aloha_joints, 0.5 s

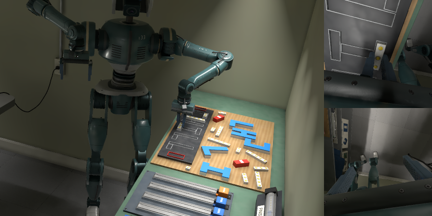R joints -30 133 38 110 -56 78 -138, 406 -264 288, 0 0 -100, 0 -100 0, 110. L joints 83 64 -106 121 -104 74 33, 365 268 43, 0 1 -100, -43 -90 -1, 17. Torso joints 451. Base. Camera 2158 -255 977, -89 20 -42, 17 98 12
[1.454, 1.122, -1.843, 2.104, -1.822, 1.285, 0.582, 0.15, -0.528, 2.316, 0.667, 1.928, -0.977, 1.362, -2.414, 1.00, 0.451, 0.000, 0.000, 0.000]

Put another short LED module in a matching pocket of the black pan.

[1.457, 1.118, -1.839, 2.100, -1.808, 1.294, 0.577, 0.25, -0.528, 2.315, 0.667, 1.928, -0.977, 1.362, -2.414, 1.00, 0.451, 0.000, 0.000, 0.000]
